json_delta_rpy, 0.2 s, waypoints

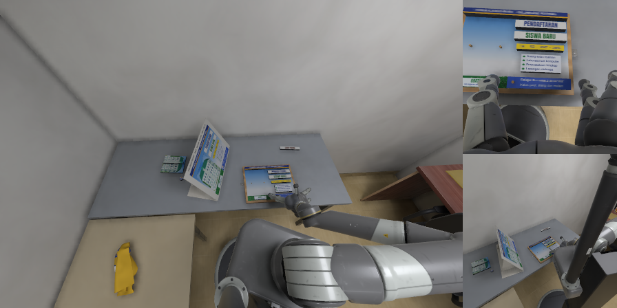R 432 -11 66, 57 23 -79, 37 -93 0, 152, tips 0 -93 176, 30 124 157, 0 91 178, -30 125 157. Base. Camera 7 180 988, 53 19 -83, 33 -94 0

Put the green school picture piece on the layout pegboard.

{"arm": {"position": {"x": 8.8, "y": -1.1, "z": 2.9}, "rotation": {"roll": -0.2, "pitch": 0.5, "yaw": 0.5}, "grip": 0.99, "thumb": {"thumb_x": 0.0, "thumb_y": 9.0, "thumb_z": 1.0}, "index": {"index_x": 0.0, "index_y": -0.4, "index_z": 0.2}, "middle": {"middle_x": 0.0, "middle_y": -9.0, "middle_z": 0.0}, "ring": {"ring_x": 0.0, "ring_y": -0.8, "ring_z": 0.7}}, "base": {"forward": 0.1, "left": 0.0, "turn_left": 0.0}}
